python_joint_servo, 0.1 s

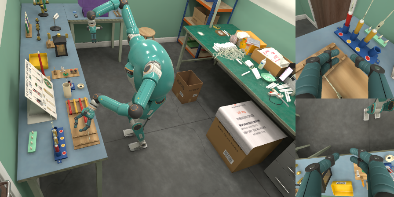R joints 20 131 -3 113 -58 81 117, 359 -429 285, -8 -12 -99, 6 99 -12, 26, tips 0 -22 145, 12 21 146, -12 21 146. L joints 61 67 -57 109 19 -85 -159, 587 377 90, 63 47 -62, 69 -70 18, 27, tips 0 23 145, 12 -21 146, -12 -22 147. Torso joints 436. Base. Camera 605 1335 1260, -33 -66 -67, -94 32 14
right.servo_j([0.353, 2.282, -0.054, 1.967, -1.007, 1.411, 2.033])
right.gripper.move(0.026)
right.move_thumb(0.000, -0.022, 0.145)
right.move_index(0.012, 0.021, 0.146)
right.move_middle(-0.012, 0.021, 0.146)
left.servo_j([1.071, 1.176, -0.992, 1.906, 0.336, -1.480, -2.769])
left.gripper.move(0.027)
left.move_thumb(0.000, 0.023, 0.145)
left.move_index(0.012, -0.021, 0.146)
left.move_middle(-0.012, -0.022, 0.147)
torso.move(0.436)
base.move(0.000, 0.000, 0.000)

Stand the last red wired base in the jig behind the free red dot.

left.servo_j([1.099, 1.142, -0.932, 1.903, 0.505, -1.570, -2.739])
left.move_thumb(0.000, 0.022, 0.145)
left.move_middle(-0.012, -0.021, 0.147)
